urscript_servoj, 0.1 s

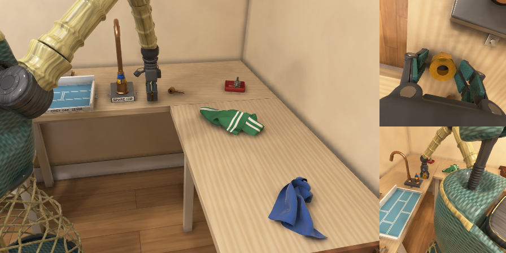R joints 131 12 10 99 -27 -35 75, 769 -238 884, 0 0 -100, 82 57 0, 72. Torso joints 638. Base. Camera -522 -1014 1604, 79 34 -52, 41 -91 3
servoj([2.2797, 0.2116, 0.1691, 1.7342, -0.4772, -0.6149, 1.3168])
rq_move(91)
set_torso([0.638])
set_base([0.000, 0.000, 0.0000])

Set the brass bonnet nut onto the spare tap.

servoj([2.2811, 0.2117, 0.1694, 1.7349, -0.4767, -0.6158, 1.3167])
rq_move(182)
set_base([0.000, 0.000, 0.0004])
